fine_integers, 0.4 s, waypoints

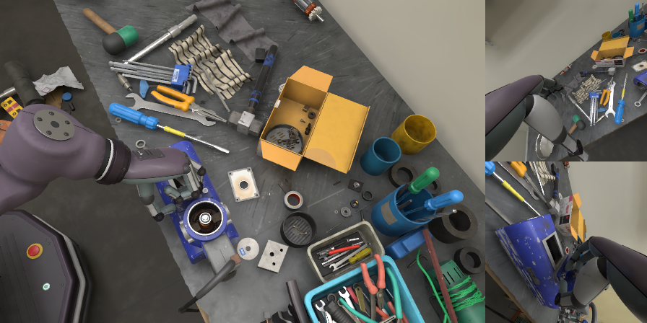R 655 -206 103, 10 -56 -82, 98 17 0, 8, tips 16 24 122, 16 59 122, 7 35 80, -9 32 70, -23 31 63. L 611 174 333, 0 0 -100, -100 0 0, 114, tips 15 24 137, 21 -109 141, 4 -109 140, -13 -110 136, -28 -111 118. Camera 622 -392 690, 26 33 -91, 87 -49 7
65507,-20557,10310,16901,20142,-5257,823,1592,2391,12195,1631,5944,12237,659,3483,7968,-908,3197,6973,-2250,3123,6292,61089,17440,33258,22205,-22212,-22,11420,1505,2439,13741,2105,-10924,14063,401,-10934,14050,-1255,-11002,13594,-2807,-11109,11814

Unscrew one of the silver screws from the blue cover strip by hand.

65046,-20536,10234,20732,16924,-6564,800,1589,2524,12193,1618,6049,12357,656,3494,7991,-910,3196,6983,-2252,3122,6301,61104,17462,33242,22207,-22213,-8,11420,1505,2439,13741,2105,-10924,14062,401,-10934,14050,-1255,-11002,13594,-2807,-11110,11814
